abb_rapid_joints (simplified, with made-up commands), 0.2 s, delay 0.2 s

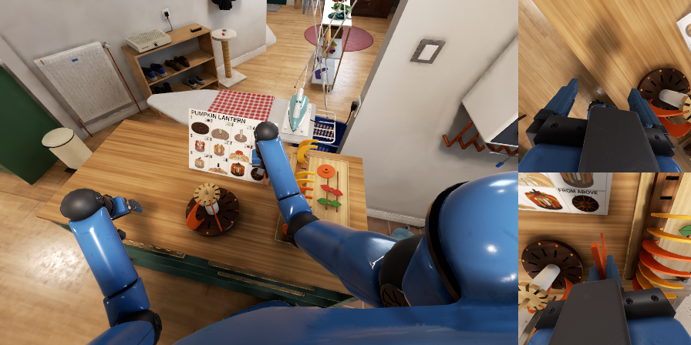R joints -2 27 86 0 -112 20, 589 -197 1045, 2 0 -100, -32 -95 -1, 10. L joints 12 11 115 0 -104 0, 536 313 1089, 37 8 -93, 21 -98 0, 94. Torso joints 823. Base. Camera 101 -22 1740, 57 -18 -80, -30 -95 0
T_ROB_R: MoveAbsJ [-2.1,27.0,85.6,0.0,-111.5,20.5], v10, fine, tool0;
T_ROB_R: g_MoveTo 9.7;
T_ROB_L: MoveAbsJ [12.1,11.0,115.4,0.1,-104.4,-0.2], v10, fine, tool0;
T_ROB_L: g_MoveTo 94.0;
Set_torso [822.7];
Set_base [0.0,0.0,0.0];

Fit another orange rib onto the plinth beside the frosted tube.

T_ROB_R: MoveAbsJ [-11.7,25.6,86.9,0.0,-112.1,-14.3], v300, fine, tool0;
T_ROB_R: g_MoveTo 0.0;
Set_base [-0.1,0.0,0.0];
